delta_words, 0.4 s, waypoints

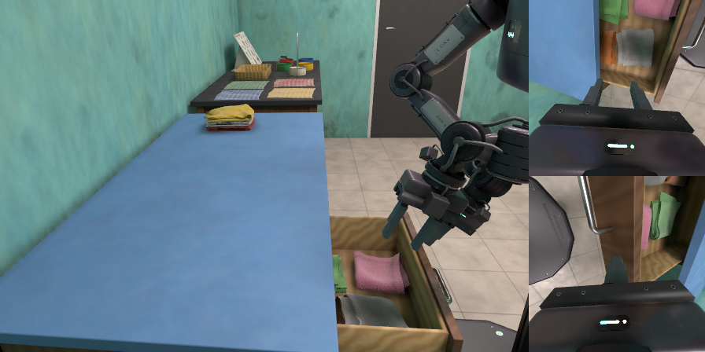R 396 572 846, -57 82 7, -81 -57 10, 0. L 242 415 626, -40 92 5, 91 40 -11, 50. Base. Camera 1285, -2 41 91, 100 4 0

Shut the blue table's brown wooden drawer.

R left 15 down 20 away 2 tipleft 1 open 1 L right 0 tipright 1 B499500500
